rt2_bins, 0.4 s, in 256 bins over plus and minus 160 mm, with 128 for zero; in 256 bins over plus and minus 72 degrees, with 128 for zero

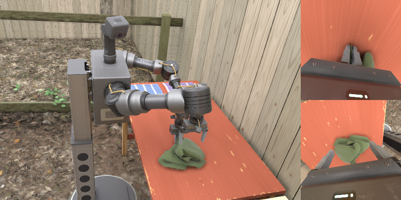R 433 -309 232, 0 0 -100, -100 -1 0, 110. L 463 -62 14, 0 0 -100, 100 1 0, 8. Base. Camera -55 -1252 1085, 22 82 -52, 97 -22 7

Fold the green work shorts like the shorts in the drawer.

0 112 166 114 128 128 118 90 132 138 135 128 128 128 239 128 128 128
